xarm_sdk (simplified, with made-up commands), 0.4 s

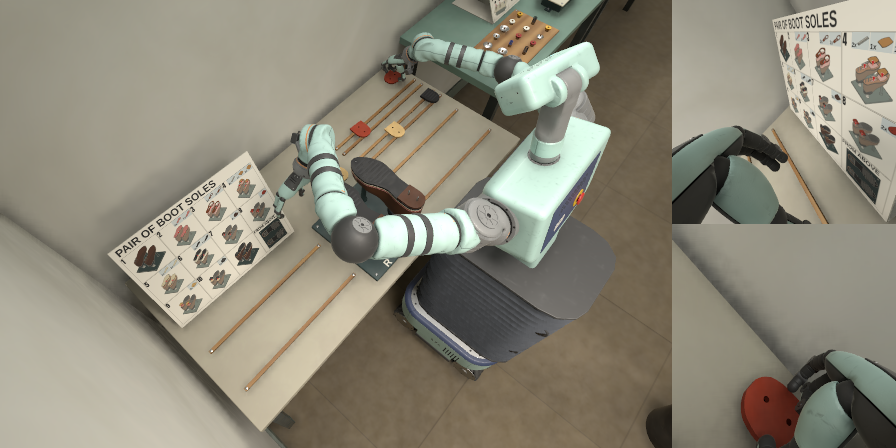R 717 -310 10, 0 0 -100, 100 3 0, 31, tips 13 9 93, 13 69 93, 6 36 59. L 509 421 215, 3 0 -100, 0 -100 0, 67, tips 13 0 105, 17 -79 105, 4 -79 106. Base. Camera 36 762 1158, 32 -35 -88, -74 -67 -1
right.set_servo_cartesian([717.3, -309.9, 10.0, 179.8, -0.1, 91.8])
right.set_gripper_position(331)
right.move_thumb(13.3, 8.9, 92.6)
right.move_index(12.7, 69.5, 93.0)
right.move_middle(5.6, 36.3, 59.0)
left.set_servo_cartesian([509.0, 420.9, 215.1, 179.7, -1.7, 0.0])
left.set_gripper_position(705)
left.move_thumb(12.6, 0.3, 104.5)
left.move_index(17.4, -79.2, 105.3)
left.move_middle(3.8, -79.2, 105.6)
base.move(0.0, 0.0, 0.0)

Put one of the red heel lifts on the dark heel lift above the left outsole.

right.set_servo_cartesian([717.1, -309.8, 23.9, 179.8, -0.1, 91.8])
right.set_gripper_position(175)
right.move_thumb(13.3, 16.9, 91.6)
right.move_index(14.0, 61.4, 91.0)
right.move_middle(5.6, 36.3, 58.7)
left.set_servo_cartesian([509.0, 420.9, 215.0, 179.7, -1.6, 0.0])
left.set_gripper_position(704)
left.move_thumb(13.2, 0.2, 104.5)
left.move_index(17.3, -79.6, 105.2)
left.move_middle(3.9, -79.2, 105.6)
base.move(0.0, 0.1, 0.0)
